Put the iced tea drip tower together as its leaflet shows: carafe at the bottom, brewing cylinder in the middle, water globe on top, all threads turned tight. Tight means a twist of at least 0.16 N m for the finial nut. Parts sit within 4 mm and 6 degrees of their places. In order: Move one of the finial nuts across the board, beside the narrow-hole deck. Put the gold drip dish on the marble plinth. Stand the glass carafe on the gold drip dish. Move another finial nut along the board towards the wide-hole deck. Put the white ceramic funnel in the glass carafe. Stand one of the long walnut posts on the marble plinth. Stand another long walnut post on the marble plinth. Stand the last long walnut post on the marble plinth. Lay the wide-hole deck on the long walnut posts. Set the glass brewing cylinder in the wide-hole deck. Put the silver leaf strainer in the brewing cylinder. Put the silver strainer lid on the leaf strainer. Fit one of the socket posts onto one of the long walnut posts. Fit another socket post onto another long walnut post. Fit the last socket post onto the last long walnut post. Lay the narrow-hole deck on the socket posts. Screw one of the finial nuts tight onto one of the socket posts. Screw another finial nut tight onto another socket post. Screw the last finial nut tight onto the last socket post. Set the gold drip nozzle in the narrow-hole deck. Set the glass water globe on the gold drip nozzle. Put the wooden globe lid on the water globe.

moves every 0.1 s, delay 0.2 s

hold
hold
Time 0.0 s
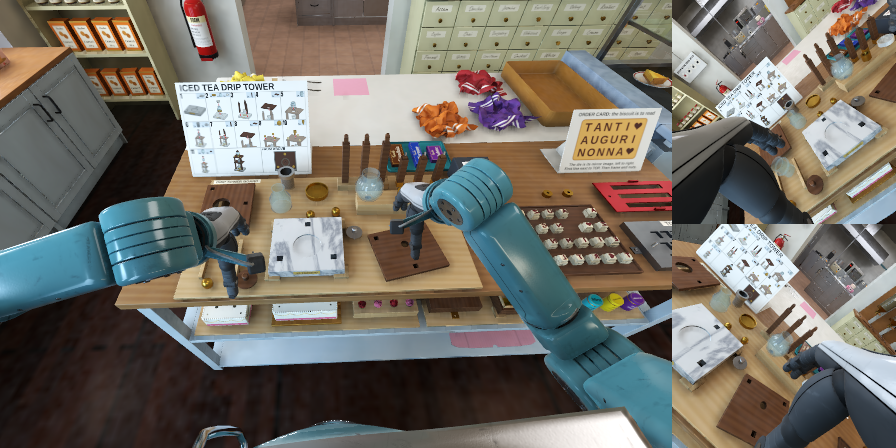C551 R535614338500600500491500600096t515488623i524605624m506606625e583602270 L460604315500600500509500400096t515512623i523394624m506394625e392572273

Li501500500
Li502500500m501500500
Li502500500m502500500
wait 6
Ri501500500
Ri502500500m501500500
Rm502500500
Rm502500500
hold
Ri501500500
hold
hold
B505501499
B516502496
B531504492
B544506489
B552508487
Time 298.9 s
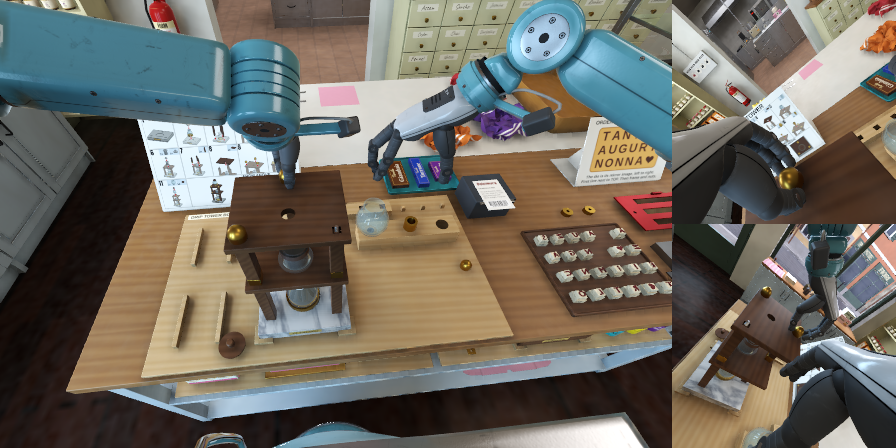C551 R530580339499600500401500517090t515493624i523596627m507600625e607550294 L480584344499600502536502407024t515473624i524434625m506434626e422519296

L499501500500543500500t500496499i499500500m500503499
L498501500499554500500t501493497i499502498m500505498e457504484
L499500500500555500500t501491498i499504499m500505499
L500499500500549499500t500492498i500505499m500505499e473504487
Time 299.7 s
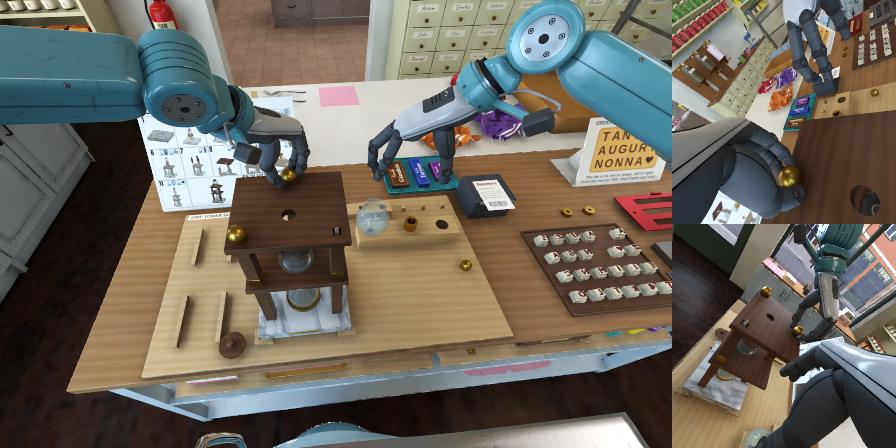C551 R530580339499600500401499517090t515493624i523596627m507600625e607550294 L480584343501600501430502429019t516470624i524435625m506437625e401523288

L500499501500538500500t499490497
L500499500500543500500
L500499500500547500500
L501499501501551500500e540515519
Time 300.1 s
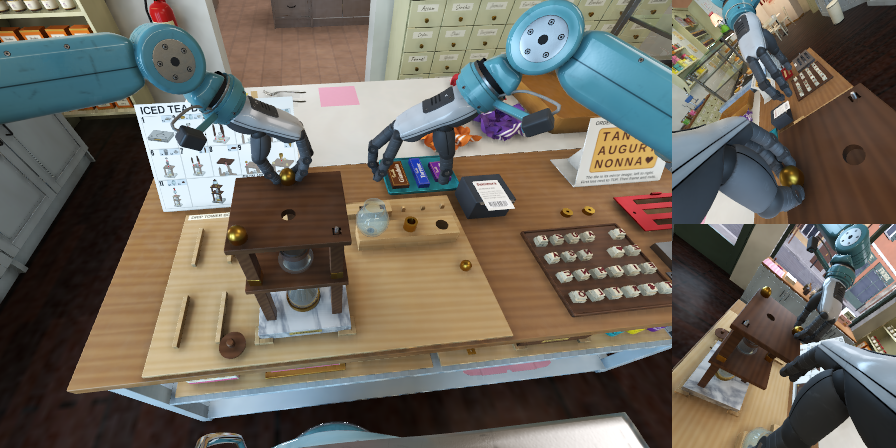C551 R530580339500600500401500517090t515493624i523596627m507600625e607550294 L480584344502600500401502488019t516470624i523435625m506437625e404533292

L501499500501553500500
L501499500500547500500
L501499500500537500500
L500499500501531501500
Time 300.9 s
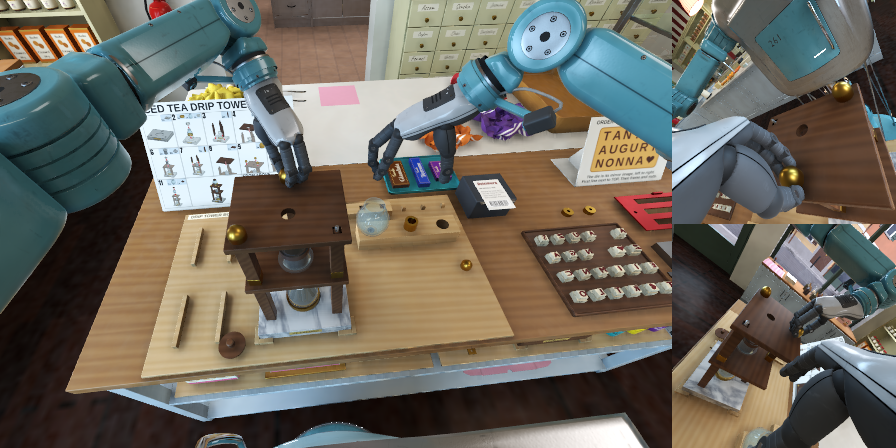C551 R530579339500600500401500517090t515493624i523596627m507600625e607550294 L480583344503600498437504577020t516471624i524435625m506437625e444537301

L498500500501475501500t500501500i500498500m500498500
L498499499500470500500t500502500i500497500m500498500
L499499499500464500500t500503500m500497500
L500500500500454500500i500499500e442496483
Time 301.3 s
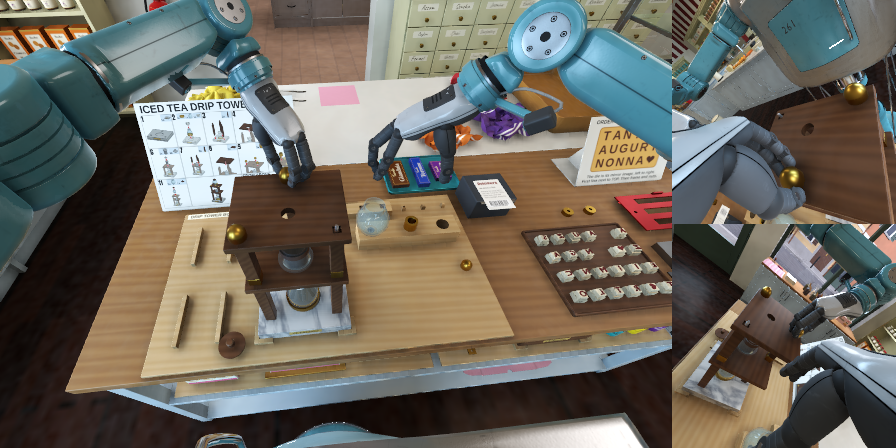C551 R530579339499600500401500517090t515493624i523596627m507600625e608550294 L480583344502600499417502556025t515473624i524432625m506434625e428537300

L499501500501447500500m500496500
L499500499501446499500t500501500i500499500e453480478
L500500498500450499500t500501500e469468481
L501499499500457499500
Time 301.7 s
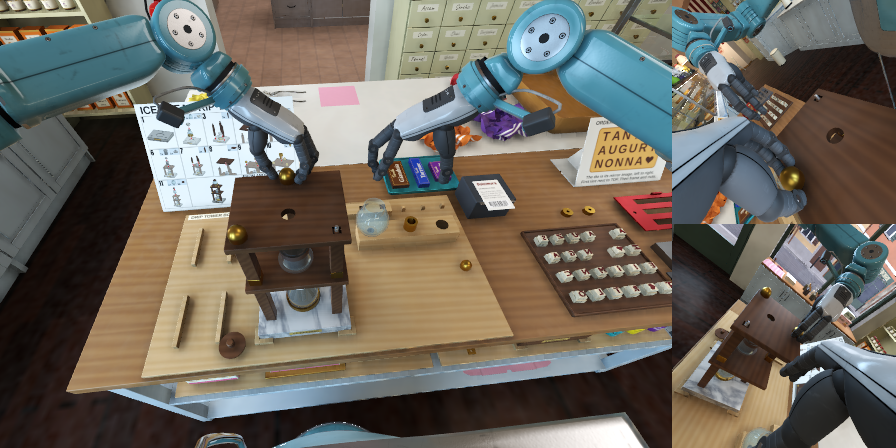C551 R530580339499600500401500517090t515493624i523596627m507600625e608550294 L480584344501600501401501487030t515475624i524431625m506430625e406533293

L501500499501462499500t500501500
L500500499501465499500
L500500499500466499500e506479497
L501500499500465499500e505497502
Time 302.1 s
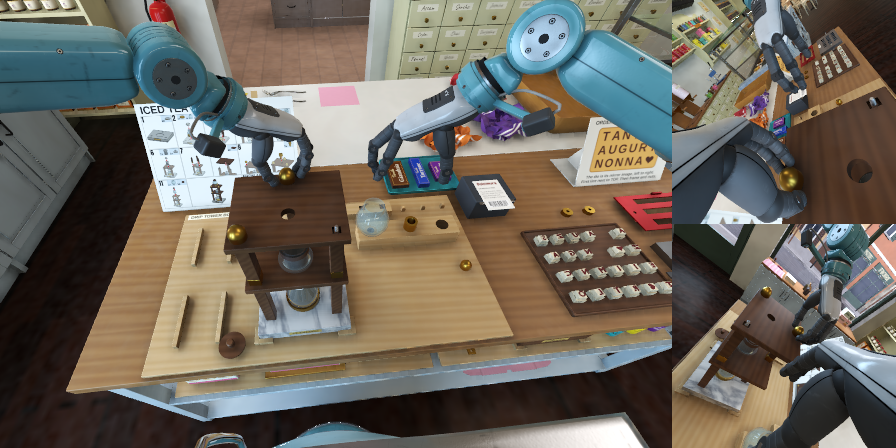C551 R530580339499600500401500517090t515493624i523596627m507600625e607550294 L480584344501600502425502434031t515476624i524430625m506430625e403518288

L501500500500463500500e507509507
L501499501500457500500
L501500501500451500500t500498500i500501500m500503500
L502499501501447500500t500496500i500504500m500505500e541492515
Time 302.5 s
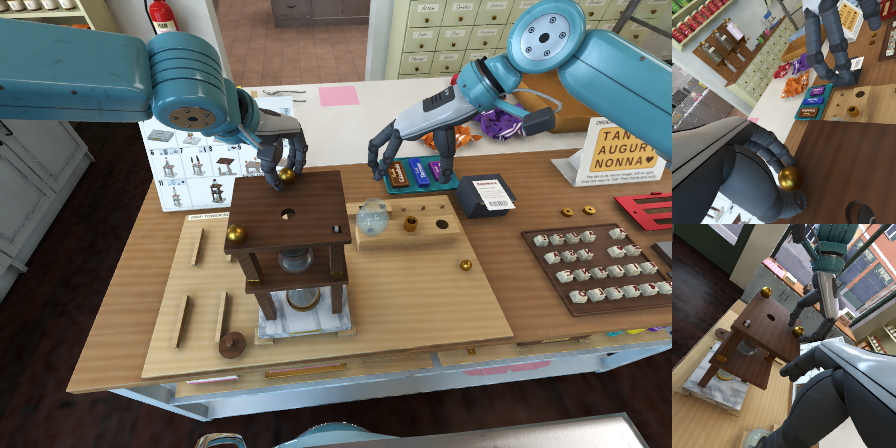C551 R530579339500600500401500517090t515493624i523596627m507600625e608550294 L480584343500600501471501404031t515476624i524430625m506430625e407519290

L502499501501449500500
L501500500500467501500t500497500i500504500m500504500
L500501499500490501500t500497500i500503500
L498501499500519500500t500500501i500499500m500501499
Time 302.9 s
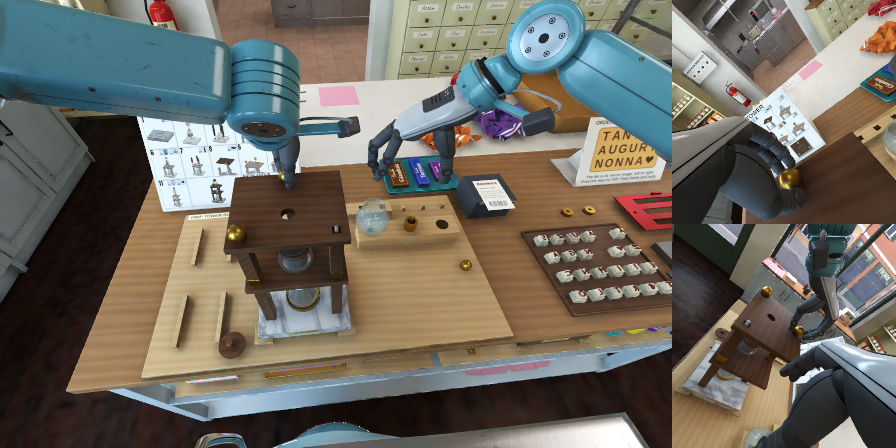C551 R530580339499600500401500517090t515493624i523596627m507600625e607550294 L480583344499600502536502407024t515473624i524434625m506434626e422517296

L498501499499543500500t500496499i500501500m500502499e462502488
L499501499499554500500t500493498i500502499m500503498
L500500500500554500500t501492498i500503499m500504499e461506484
L500500500500548499500t500493498i499504499m500504499e474501487
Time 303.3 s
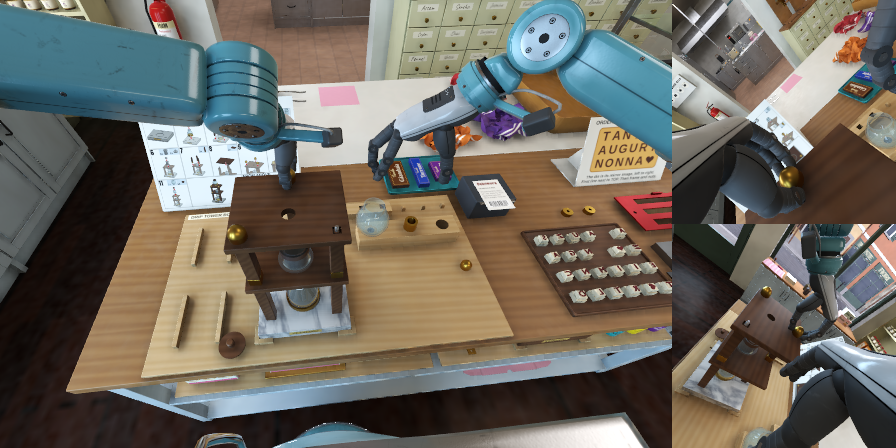C551 R530579339499600500401500517090t515493624i523596627m507600625e608550294 L480584343500600502487502401021t516470624i524434625m506436625e411518292

L500499500500542499500t500492498i499505499m500504499
L499499501500538499500t500491498
L499499501500537499500t500490497i499507498m500506498
L500499501500537500500e497533505
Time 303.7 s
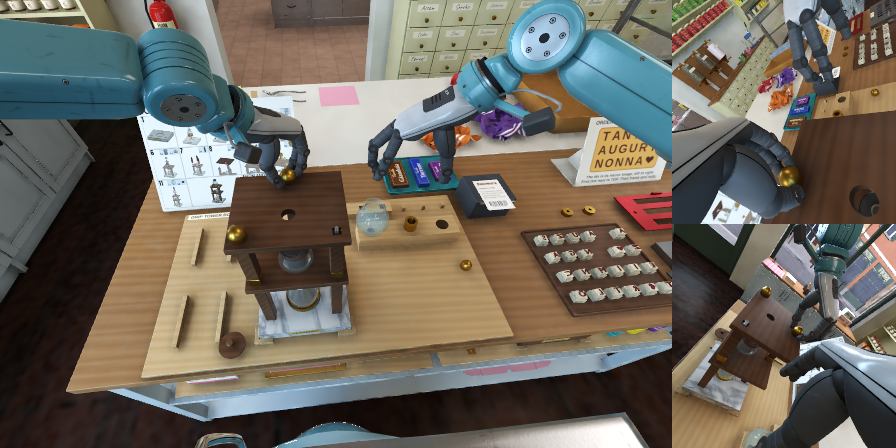C551 R530579339499600500401499517090t515493624i523596627m507600625e607550294 L480584343501600501430502428019t516470624i523435625m506436625e402521288

L500499501500538500500
L500499501500542500500
L500499500501546500500
L501499500501550500500
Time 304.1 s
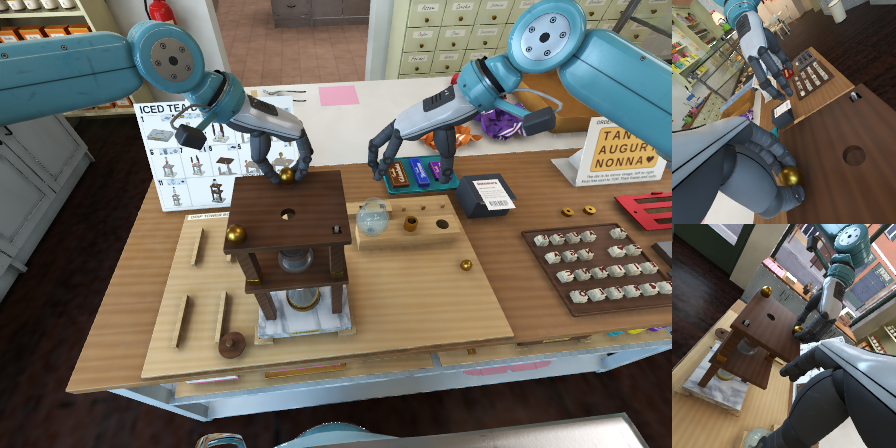C551 R530579339500600500401500517090t515493624i523596627m507600625e607550294 L480584344502600500401502486019t516470624i523435625m506437625e404534291

L501499501500553500500e555506521
L501499500500548500500
L501499500501539500500
L500499500501532501500
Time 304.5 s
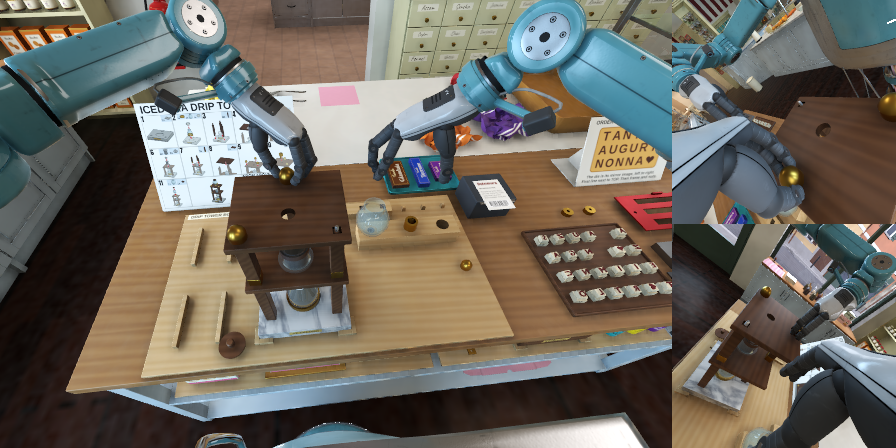C551 R530579339500600500401500517090t515493624i523596627m507600625e607550294 L480584344503600499412503548019t516470624i523435625m506437625e424539299

L500499501501528502500
L500499500501518502500
hold
hold
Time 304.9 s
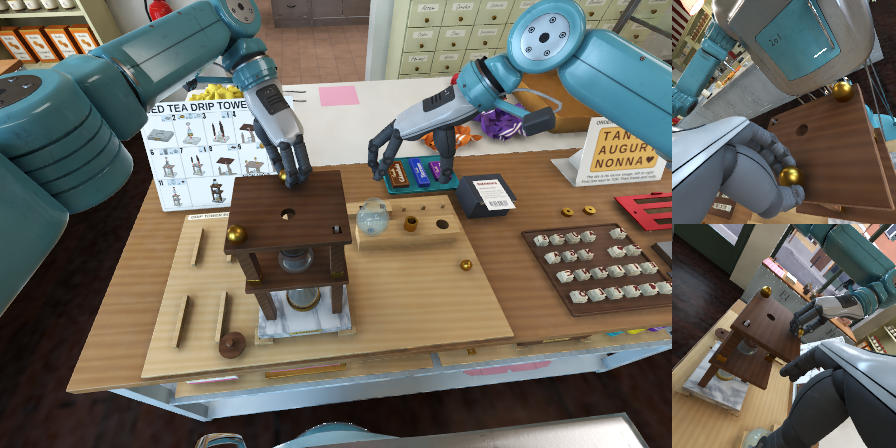C551 R530579339500600500401500517090t515493624i523596627m507600625e607550294 L480584344503600498437503578019t516470624i523435625m506437625e444538301

L499499501500500501500t499493498i500504499m500502499
hold
hold
hold
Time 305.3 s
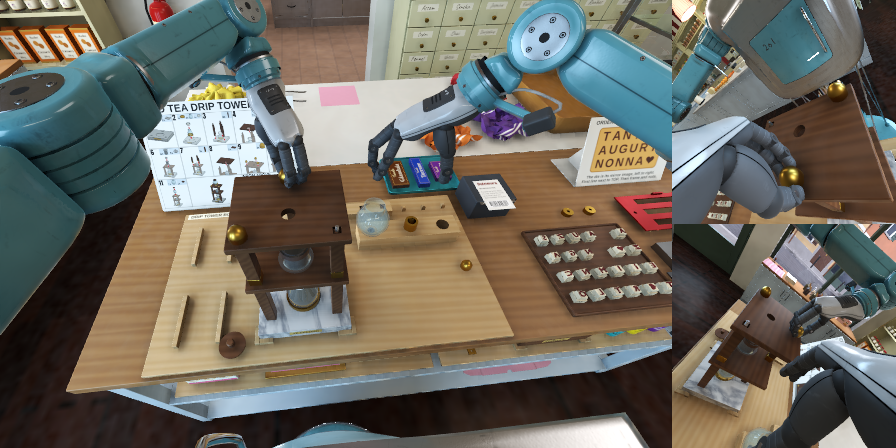C551 R530579339500600500401500517090t515493624i523596627m507600625e607550294 L480584344502600498438503578019t515470624i524435625m506437625e446537301

L499499500500499500500t499495499i500503500m500502500
L500499500500497500500t500498500i500501500m500501500
L500499500500487500500t500501500i500499500m500500499
L500500500501476500500t500501500m500499500e447501498
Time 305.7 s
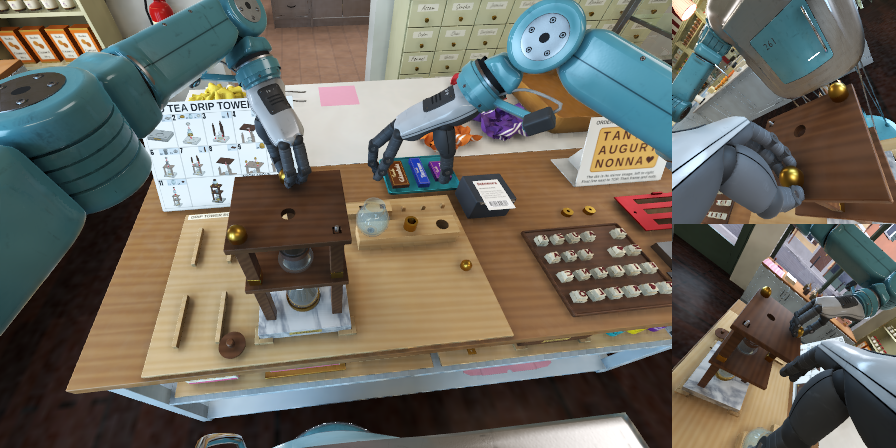C551 R530579339499600500401499517090t515493624i523596627m507600625e607550294 L480584344501600498435502576021t515471624i524435625m506436625e444537301

L498499499500470500500t500502500i500498500m500498500
L499499498500465499500t501502500i500497500m500497500
L500500499500455499500t501502500i500497500m500497500
L500500499500448499500i500499500m500497500e443493480
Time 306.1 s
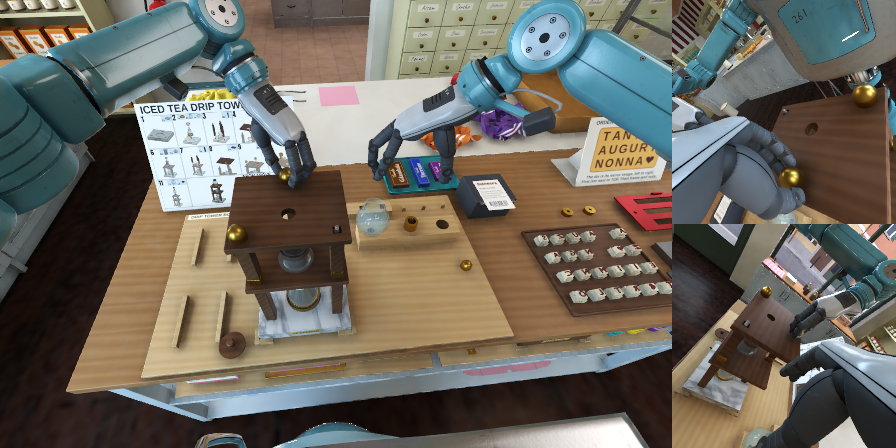C551 R530579339499600500401499517090t515493624i523596627m507600625e607550294 L480583344501600500407501537026t515474624i524432625m506433625e423538299

L499500499500446499500t500502500i500499500m500497500
L500500499500449499500e467471481
L501500499500456499500t500502500
L501499499501461499500i500499500
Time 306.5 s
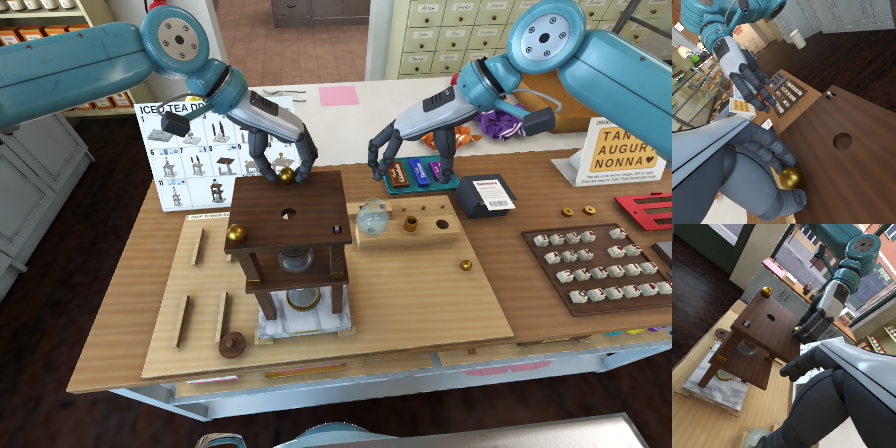C551 R530579339499600500401499517090t515493624i523596627m507600625e608550294 L480584344501600501407501463030t515475624i524431625m506430625e403531291

L500500499501463499500
L500500499500464499500e505484499
L501500499499464499500e504502503
L501500500500460499500e509510508
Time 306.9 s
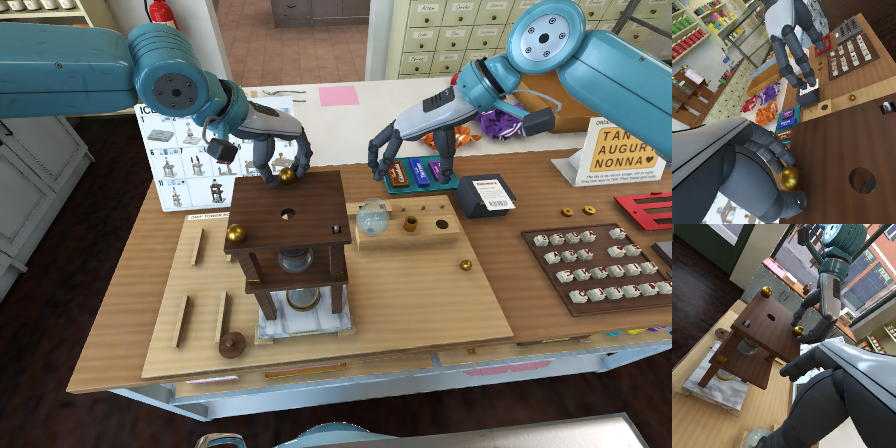C551 R530579339499600500401500517090t515493624i523596627m507600625e607550294 L480584343501600502439502421031t515476624i524430625m506430625e402520288

L501500501501453500500
L502499501501447500500t500497500i500504500m500504500
L502499501500445500500t500496500m500505500
L501500501500453501500i500504500e542496514
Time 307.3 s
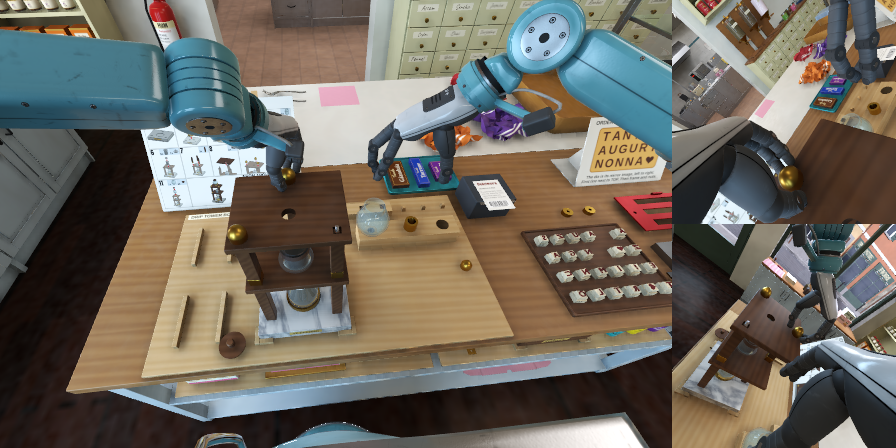C551 R530579339500600500401500517090t515493624i523596627m507600625e607550294 L480583343500600502505502400028t516475624i524432625m506432625e411522293

L500500500500473501500t500497500i500504500m500504500
L500500499500499501500t499497500m500499500
L499501499500527500500t500498500i499500500m500501499
L499501499499547500500t500495498i499502499m500504498e459503486
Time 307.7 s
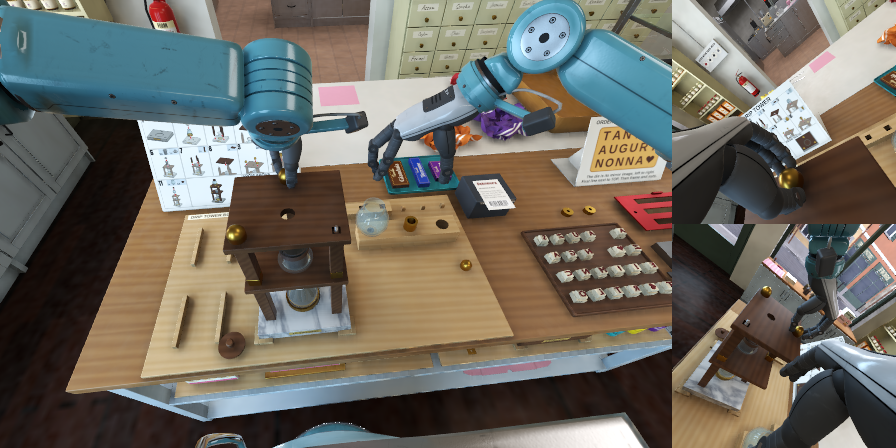C551 R530579339499600500401500517090t515493624i523596627m507600625e607550294 L480583343499600502534502406022t515472624i524435625m506434626e421521296

L498500499499555500500t501491498i499504499m500507498
Re500500500 L499500500500554500500t500490497i499505498e464506484
Re500501500 L500500500500548499500t500490497i499507498e476502487
L499499500500542499500m500505498
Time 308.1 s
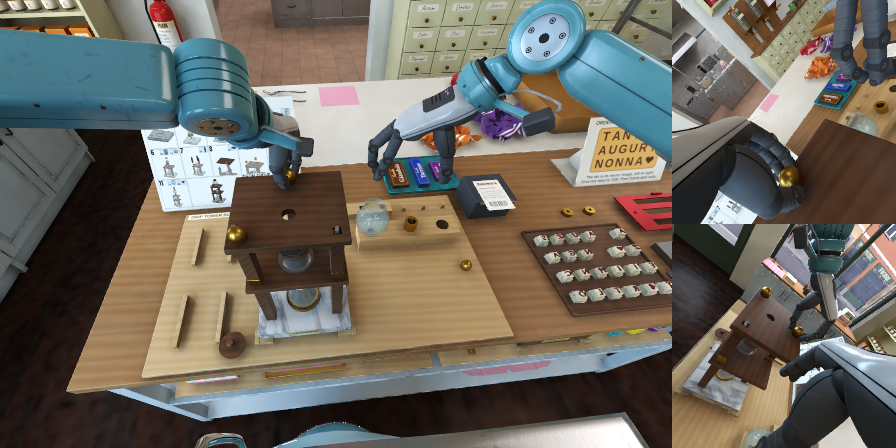C551 R530579339499600500401500517090t515493624i523596627m507600625e607550294 L480584343500600502455501411019t516470624i523435625m506436625e405523290

L499499501500540499500
L500499501500539499500
L500499501500538500500e504517505
L500499501500541500500
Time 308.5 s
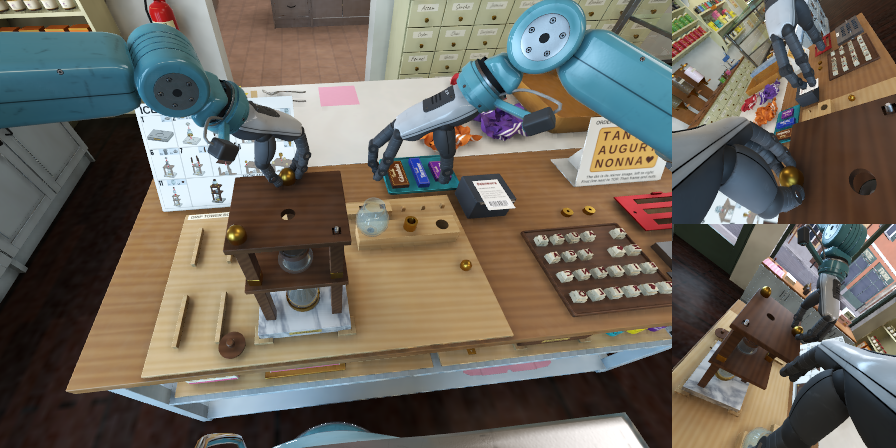C551 R530579339500600500401500517090t515493624i523596627m507600625e607550294 L480584343501600501413502450019t516470623i523435625m506436625e401528289

L500499501500545499500
L500499501500549499500
L500499501501552500500e548510521
L501499500501551500500
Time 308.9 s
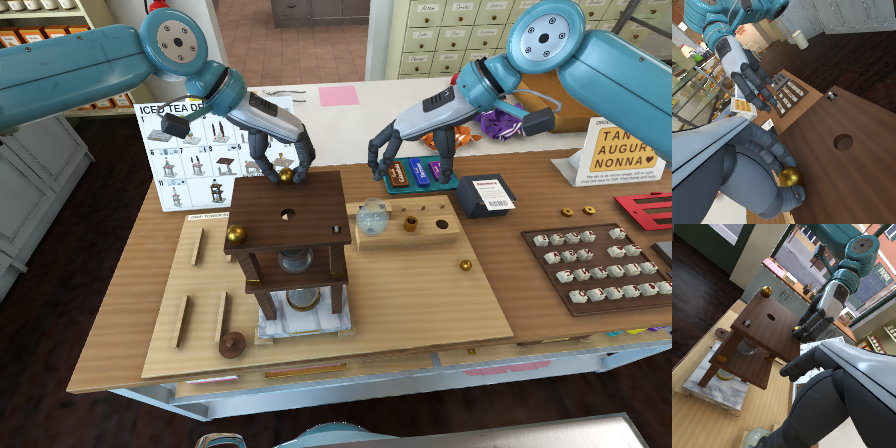C551 R530579339500600500401500517090t515493624i523596627m507600625e608550294 L480584344502600499401503515019t516470623i523436625m506436625e410537294

L502499500501542500500
L501499500500534501500
L500499501501531502500t499490498
L501499500501522502500t499495499i500503499m500502499
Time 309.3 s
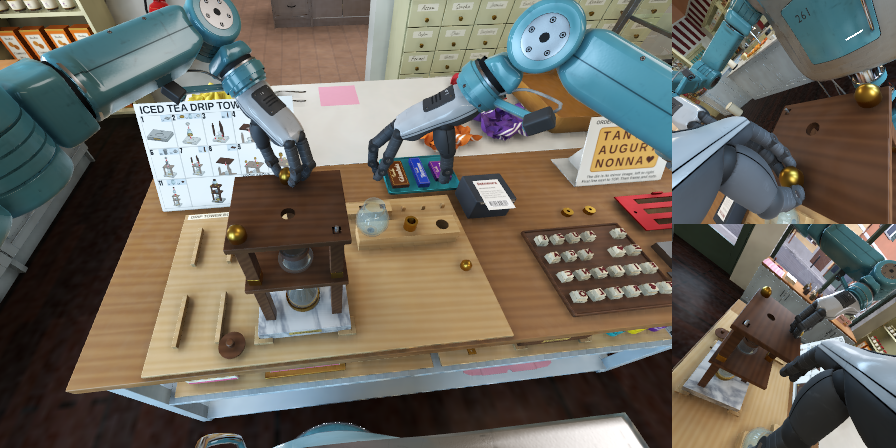C551 R530579339500600500401500517090t515493624i523596627m507600625e607550294 L480584344503600498423504564019t516470623i523436625m506437625e432538300

Lt500501500i500499500m500499500
L499499500501494502500
L498499500500480501500t500501500i500498500m500498500e458499499
L498500500500472500500t500502500i500498500m500498500
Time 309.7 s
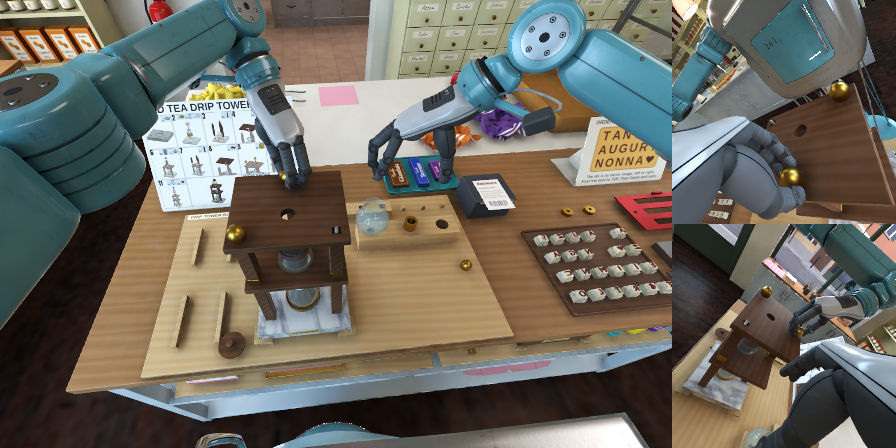C551 R530579339499600500401499517090t515493624i523596627m507600625e607550294 L480584344502600499434502575023t516472624i524434625m506435625e441538301

L499500499500468500500i500497500m500498500
L500500499500459500500i500498500
L499500500500450500500t500501500m500497500e442495481
L499500499500446499500t500501500i500499500
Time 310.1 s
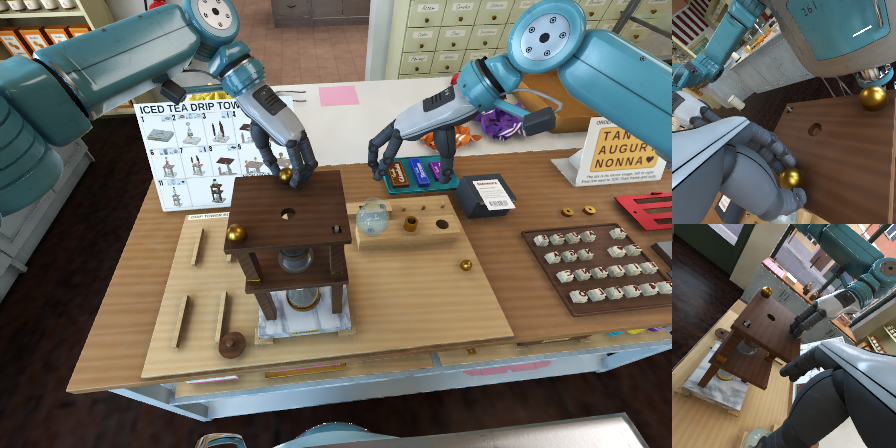C551 R530579339499600500401499517090t515493624i523596627m507600625e607550294 L480584344501600500403501526027t516474624i524431625m506433625e419538298

L500500499501447499500t500502500e461475480
L501500499501454499500i500499500m500499500
Re500501500 L501499499500460499500e489466488
L500500499500464499500
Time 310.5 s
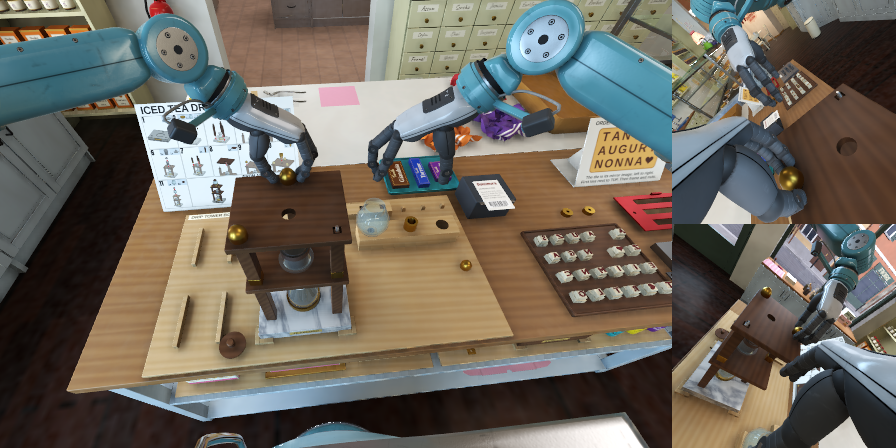C551 R530580339499600500401499517090t515493624i523596627m507600625e607550294 L480584344501600501407501462030t516475624i524431625m506430625e402529290

L500500499500465499500t499501500
L501500499500465500500e504491500
L501500500500464500500e505507505
L501500501500458500500e514508510
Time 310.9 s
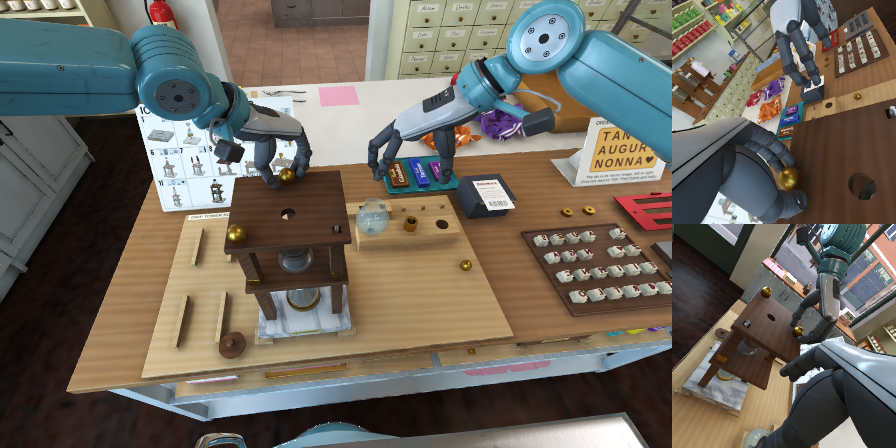C551 R530579339499600500401499517090t515493624i523596627m507600625e607551294 L480584343500600501439501421031t515476624i524430625m506430625e403519288

L501499501501451500500
L501499500501446500500t500497500i500504500m500504500
L502499500501445500500e545495516
L501500500500460500500i500504500m500504500
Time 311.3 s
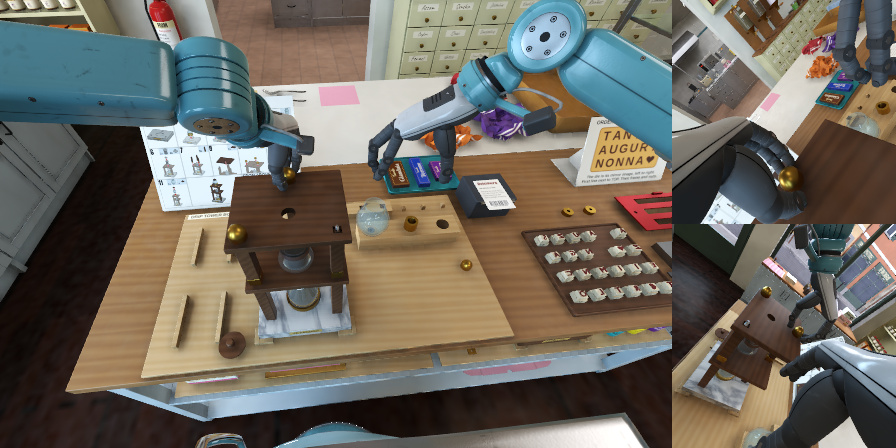C551 R530579339500600500401500517090t515493624i523596627m507600625e607550294 L480583343500600502503502400030t515476624i524431625m506431625e413520293

L500500500500482501500t500497500i500504500m500504500
L499501499500511501500m500499500
L499501499500538501500t500497501e469500490
L499501499499552500500t500499500i500501500m500502500
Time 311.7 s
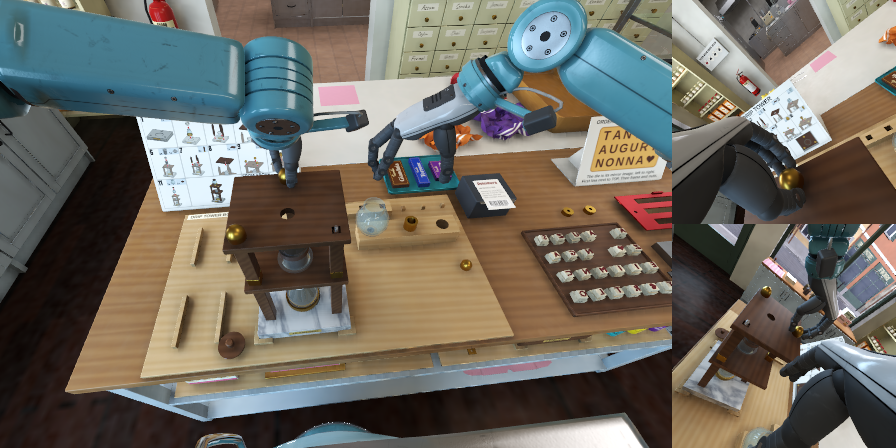C551 R530579339499600500401500517090t515493624i523596627m507600625e607550294 L480583343499600502530503405023t515473624i524436625m506434625e420520296

L499500499499555500500t500495499i499503499m500505499
L499501500500551499500t501490497i499506498m500507498e468506485
L499500500500544499500t501490497i499507498
L499499500500540499500t500489497i499507498m500506498
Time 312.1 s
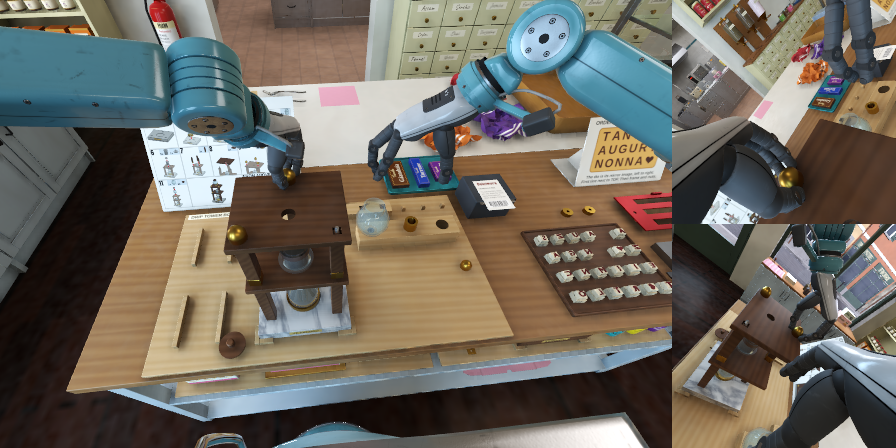C551 R530579339499600500401500517090t515493624i523596627m507600625e607550294 L480584343500600502450502414020t516471624i524436625m506436625e404522290

L499499501500538499500e493513499
L499499501500538500500e500515503
L500499501500539500500
L500499501500542500500
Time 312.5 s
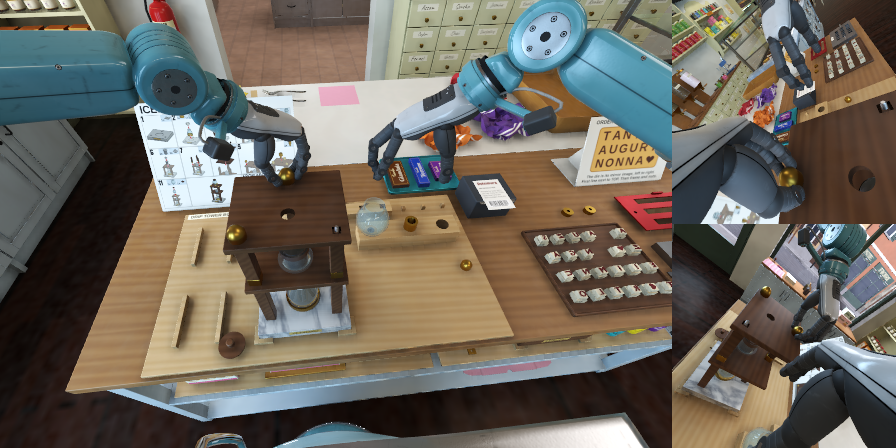C551 R530579339499600500401500517090t515493624i523596627m507600625e607551294 L480584344501600501411501454019t516471624i524437625m506436625e401527289

L500499501500546500500
L500499501500550500500e538515519
L501499501500554500500
L501499501500549500500
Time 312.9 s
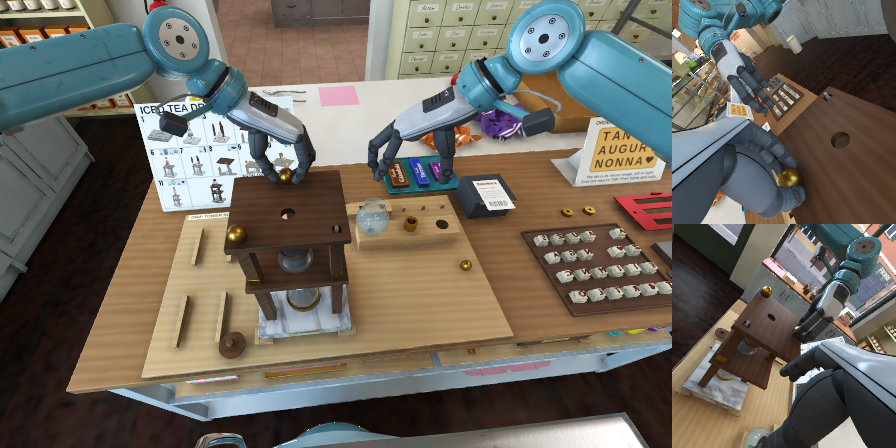C551 R530579339500600500401500517090t515493624i523596627m507600625e607550294 L480584344502600500401502511019t516471624i524437625m506436625e411537295

L501499500500539500500
L501499500501532501500
L501499500501529502500
L501499500501519502500
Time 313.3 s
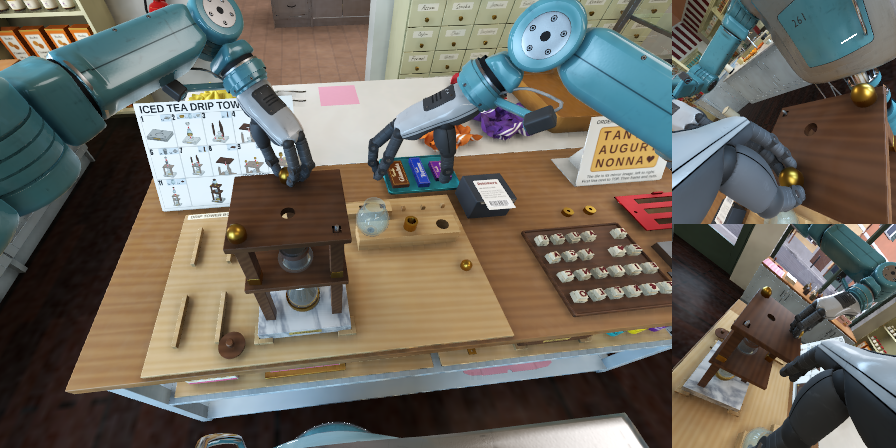C551 R530579339500600500401500517090t515493624i523596627m507600625e607550294 L480584344503600498429504570019t516471624i524437625m506436625e434538301

hold
Lt498491498i499505499m500504499
L498499500500501501500t498493498i500504499m500503499
hold
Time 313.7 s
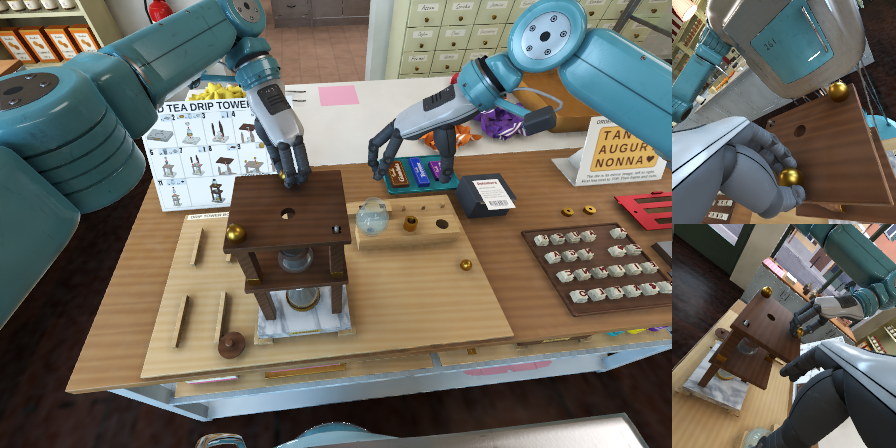C551 R530579339500600500401500517090t515493624i523596627m507600625e607550294 L480584344502600498437503578019t516471624i524437625m506436625e444537301

L501499500
hold
Lt500494498i499503499m500503499
L500499500500499500500t500498500i500501500m500501500
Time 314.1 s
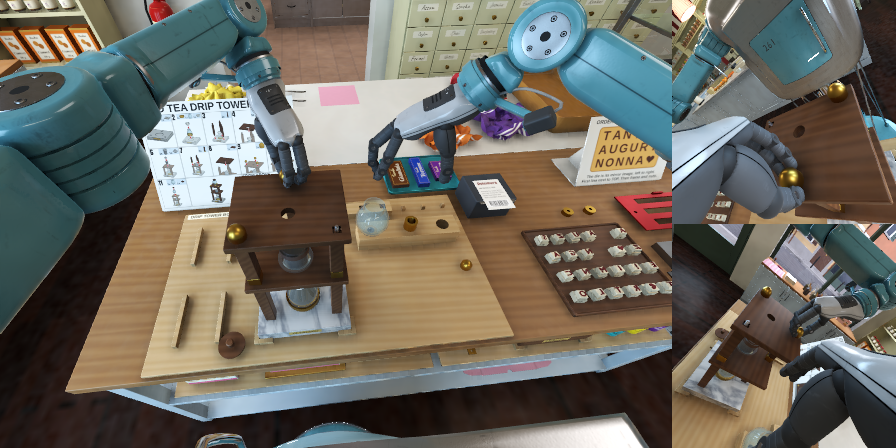C551 R530579339499600500401500517090t515493624i523596627m507600625e607550294 L480584344502600498438503578020t515471624i524437625m506436625e446537301

L500499500500497500500t500501500i500499500m500499500
L500499501501487500500t500501500i500499500m500499500e470498501
L499500501501476500500t500501500i500498500m500498500
L499500499500471500500t500502500i500498500m500497500
